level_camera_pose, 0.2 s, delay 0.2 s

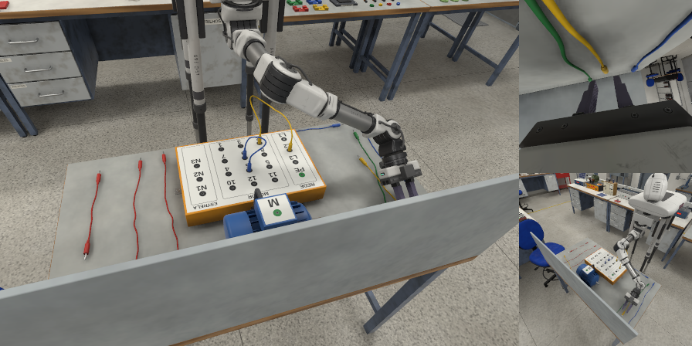R 474 706 532, 29 55 -78, 94 0 35, 30. Base. Camera 746, 4 74 67, 100 -5 0
R619677383529555422594500535030 B500500500

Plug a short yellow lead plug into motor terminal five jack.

R620683379530555422594499535024
